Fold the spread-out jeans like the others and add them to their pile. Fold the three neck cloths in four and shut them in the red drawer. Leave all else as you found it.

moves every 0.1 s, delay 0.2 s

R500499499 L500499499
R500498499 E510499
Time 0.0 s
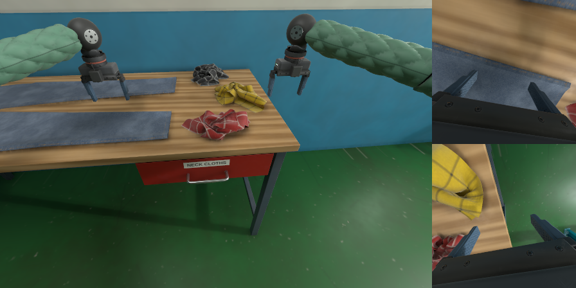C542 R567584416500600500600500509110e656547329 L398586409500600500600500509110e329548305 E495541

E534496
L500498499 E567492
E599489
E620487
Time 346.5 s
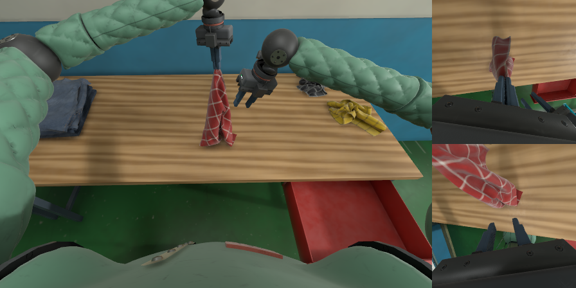C555 R522612369465593509592532522037e656585319 L499595401509599488594488469002e381562354 E500554

R515499506507486511500 L491473496502502496500
R513499506507487510500 L492473497501502496500
R513499506507487510500 L493473497501502496500e497493499
R512499506507486510503 L493474497501502496500e497491499
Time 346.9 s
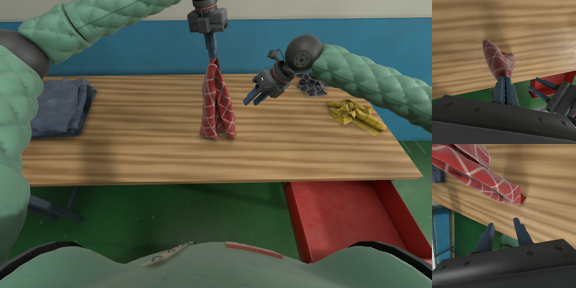C555 R529612372449585509579543545041e666586306 L496584400515598490592483466002e376559353 E500554

R511499505507486510500 L493474496501502496500
R510499505507486510500 L493473496501502496500
R509499505508488510500e504507489 L494474496502502496500
R509499506511490510500e504507488 L494475497502502496500
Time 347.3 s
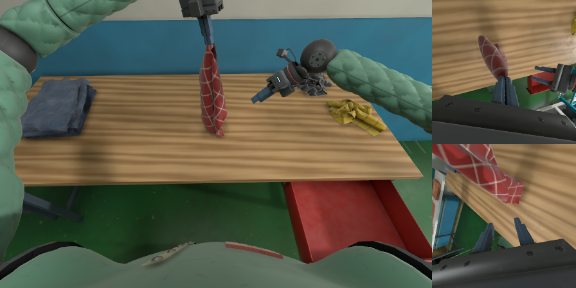C555 R535612375435576505560548564044e671587297 L493572399520598491590478463002e373555351 E500554

R508500507513492511500e503510487 L494473497502502496500
R508501507513492511500 L495473497502502496500
R508503507513492511500 L495474497503502495500
R507503508513493511500 L495474497503502495500
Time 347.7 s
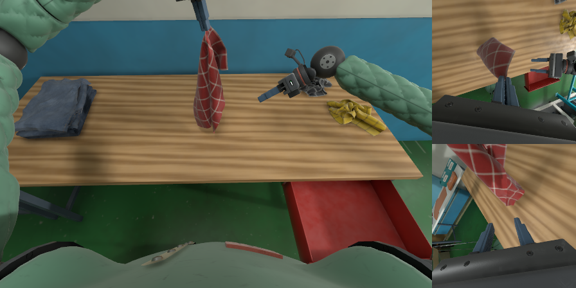C555 R539612377424565504543545578044e674590290 L491563398525597493588474460002e370551350 E500554

R506504508513493511500 L495474497502502496500
R506504508513493511500 L495474497502501496500
R506505508513492511500 L496475497502501495500
R505505508513492511500 L496475497502502495500
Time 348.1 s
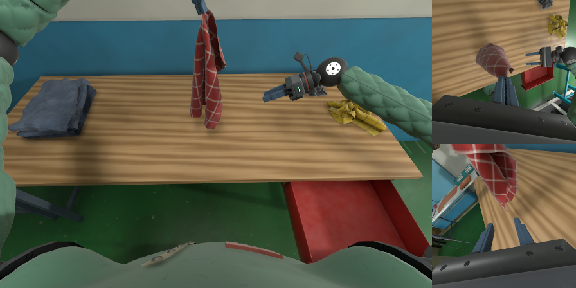C555 R543614382413549506525533591044e675596284 L489551397532595496585470456002e368549349 E500554

R504506508514492512500 L496474497503502496500e500494500
R503506508514493511500 L496474497503502496500e499492499
R502505506512494509500e483528504 L496477496502502496500
R501505505509495508500e484523505 L497483497501501497500
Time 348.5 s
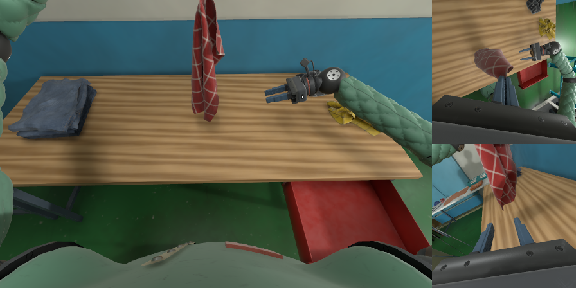C555 R546617386405532503509517598044e671607281 L488540397538593499581466453002e366546347 E500554

R501501504506497505500 L498487498501500498500
hold
hold
L499498498
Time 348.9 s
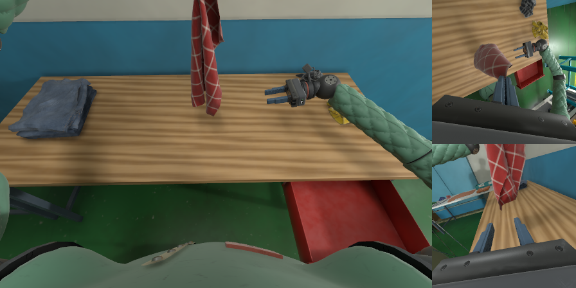C555 R547620389402521499500503600044e667615281 L487533396542591500579464451002e365543347 E500554

hold
hold
hold
R498498499 L498499499
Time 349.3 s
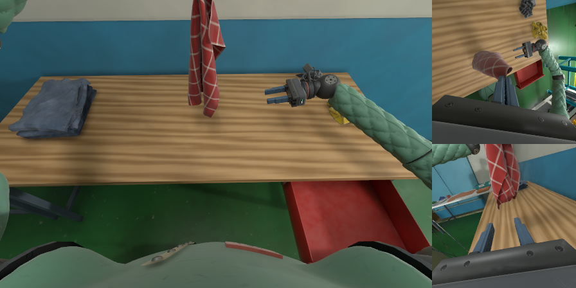C555 R547619389402521499500503600044e667615281 L487532396542591500579464451002e365542346 E500554

hold
hold
hold
hold
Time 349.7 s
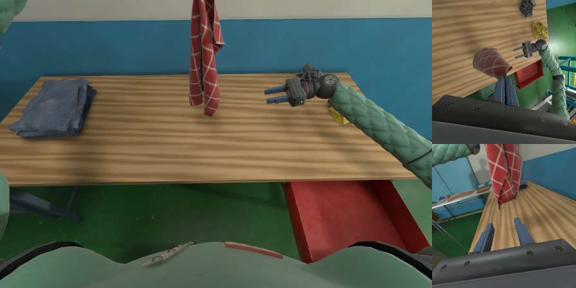C555 R547619389402521499500503600044e667615281 L487533396542591500579464451002e365543346 E500554

hold
hold
hold
hold
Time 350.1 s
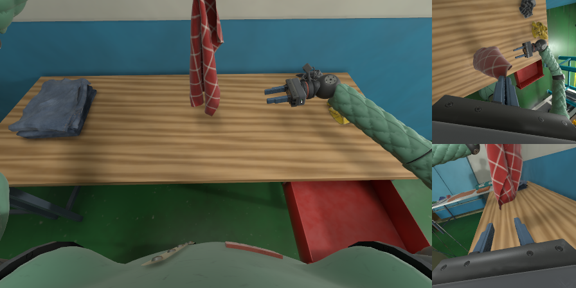C555 R547619389402521499500503600044e667615281 L487533396542591500579464451002e365543346 E500554

hold
hold
hold
hold
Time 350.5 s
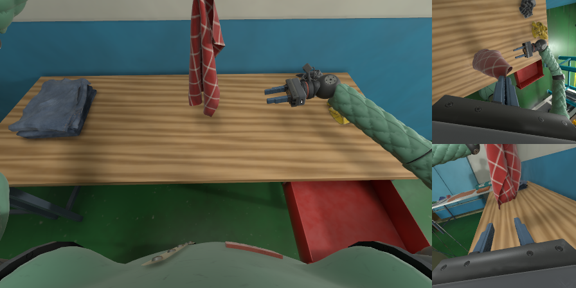C555 R547619389402521499500503600044e667615281 L487533396542591500579464451002e365543346 E500554

hold
hold
hold
hold
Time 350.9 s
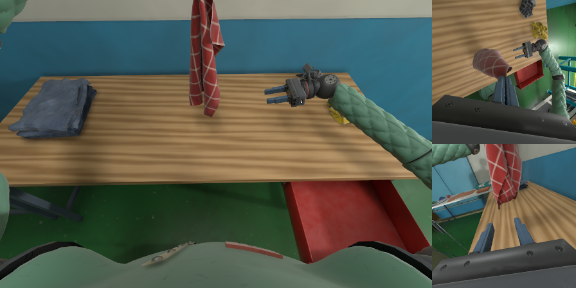C555 R547619389402521499500503600044e667615281 L487533396542591500579464451002e365543346 E500554

hold
hold
hold
hold
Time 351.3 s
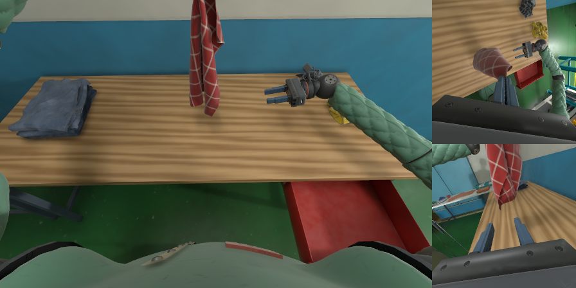C555 R547619389402521499500503600044e667615281 L487533396542591500579464451002e365543346 E500554

hold
hold
hold
hold
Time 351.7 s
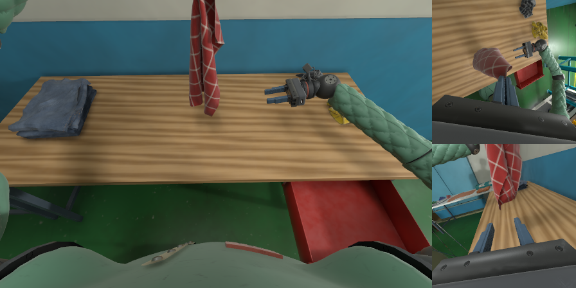C555 R547619389402521499500503600044e667615281 L487533396542591500579464451002e365543346 E500554

hold
hold
hold
hold
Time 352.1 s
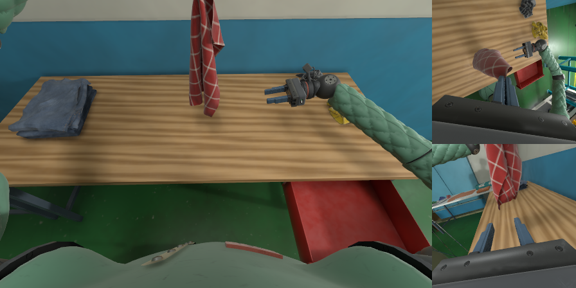C555 R547619389402521499500503600044e667615281 L487533396542591500579464451002e365543346 E500554

hold
hold
hold
hold
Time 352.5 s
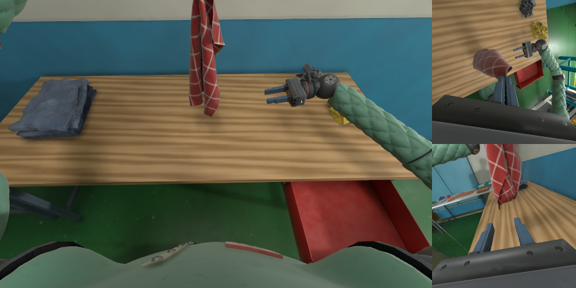C555 R547619389402521499500503600044e667615281 L487533396542591500579464451002e365543346 E500554

hold
hold
hold
hold
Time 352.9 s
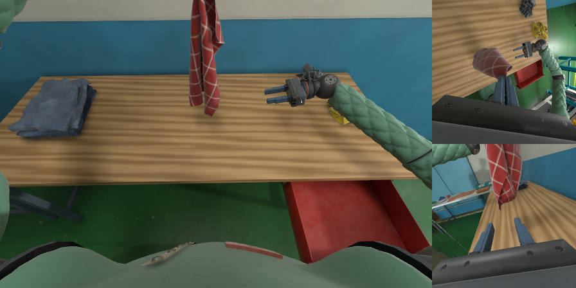C555 R547619389402521499500503600044e667615281 L487533396542591500579464451002e365543346 E500554

R488503496500499502500
R476509493500499504497
R464515491501500505500
R457518489501501506500e474532506
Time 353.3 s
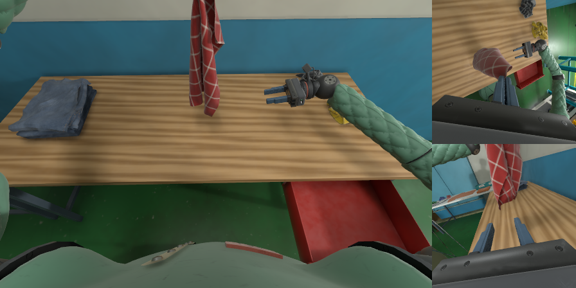C555 R547619389402520499500503600044e666617281 L487533396542591500579464451002e365543346 E500554

R455518489501500507500e472533506
R456517489501500508495e469534505
R460512491501500508500e469532504
R463509492501500508500e469530504 L499498498
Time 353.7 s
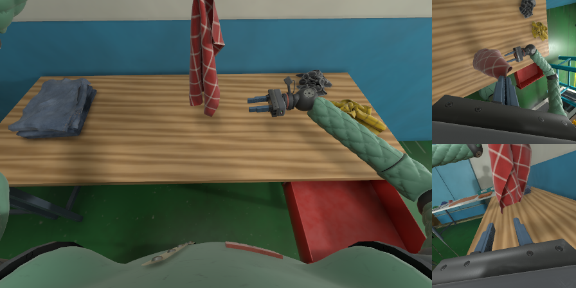C555 R528628384401510499499502600041e656629282 L487532396542591500579464451002e365543346 E500554

R466504495501500506500
R469501496501500505500
R471499497
R472499498e482508513
